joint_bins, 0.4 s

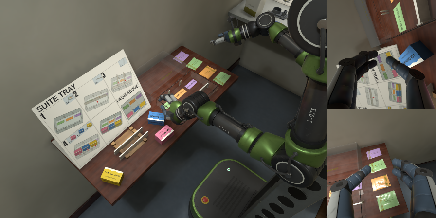R joints 14 -20 117 51 -61 56, 502 -240 201, 75 -13 -64, -17 -99 0, 44, tips 0 -31 145, 12 30 147, -12 30 147. L joints -5 -23 106 -8 -57 -20, 476 176 110, 86 -25 -45, -32 41 -85, 17, tips 0 18 146, 12 -16 146, -12 -16 147. Torso joints 817. Base. Camera 56 664 895, 40 -47 -79, -74 -67 2

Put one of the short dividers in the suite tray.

128 128 128 128 128 128 88 128 128 128 128 128 128 128 128 128 130 128 127 133 129 164 35 128 128 128 128 128 128 128 128 128 128 128 128 128
